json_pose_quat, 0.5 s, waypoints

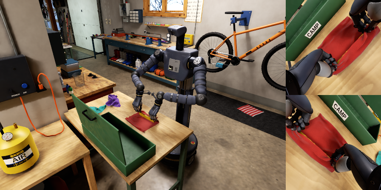R 482 -81 51, -30 -3 -95, 93 20 -30, 0, tips 16 47 121, 21 59 125, 5 55 124, -13 52 122, -28 54 109. L 474 98 51, -30 3 -95, -93 19 30, 0, tips 17 -46 121, 23 -59 125, 4 -54 124, -12 -51 122, -28 -54 109. Base. Camera 1371 953 926, -59 -66 -46, -74 68 -2
{"right": {"position": [0.482, -0.081, 0.051], "rotation": [0.108, -0.624, -0.767, 0.105], "gripper": 0.000, "thumb": [0.016, 0.047, 0.121], "index": [0.021, 0.059, 0.125], "middle": [0.005, 0.055, 0.124], "ring": [-0.013, 0.052, 0.122], "little": [-0.028, 0.054, 0.109]}, "left": {"position": [0.474, 0.098, 0.051], "rotation": [0.109, 0.626, -0.765, -0.108], "gripper": 0.000, "thumb": [0.017, -0.046, 0.121], "index": [0.023, -0.059, 0.125], "middle": [0.004, -0.054, 0.124], "ring": [-0.012, -0.051, 0.122], "little": [-0.028, -0.054, 0.109]}, "base": [0.000, 0.000, 0.000]}

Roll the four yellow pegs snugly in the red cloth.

{"right": {"position": [0.497, -0.081, 0.049], "rotation": [0.134, -0.620, -0.761, 0.137], "thumb": [0.019, 0.063, 0.113], "index": [0.020, 0.043, 0.119], "middle": [0.004, 0.051, 0.122]}, "left": {"position": [0.486, 0.098, 0.048], "rotation": [0.133, 0.622, -0.759, -0.140], "thumb": [0.018, -0.063, 0.113], "index": [0.020, -0.044, 0.119], "middle": [0.005, -0.049, 0.121], "ring": [-0.013, -0.051, 0.122]}}
